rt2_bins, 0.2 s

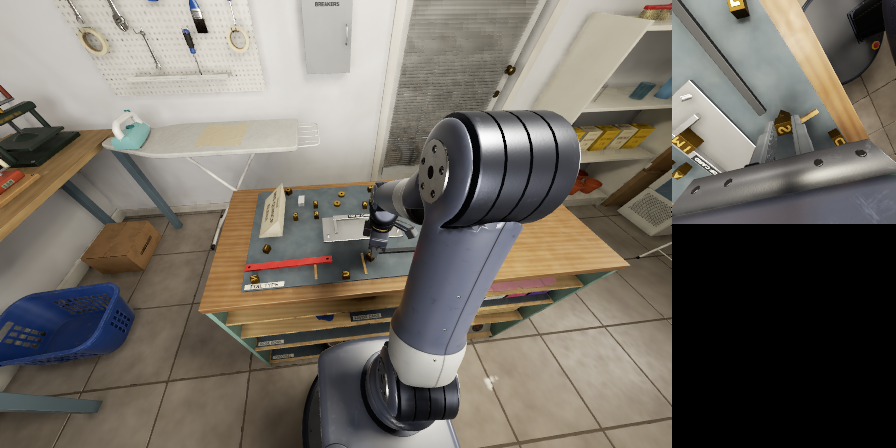R 408 -23 70, 0 0 -100, -94 33 0, 23. Base. Head -6 49. Camera 19 145 655, 66 -7 -75, -11 -99 0

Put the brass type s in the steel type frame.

0 142 125 130 128 128 206 229 128 128 128 128 128
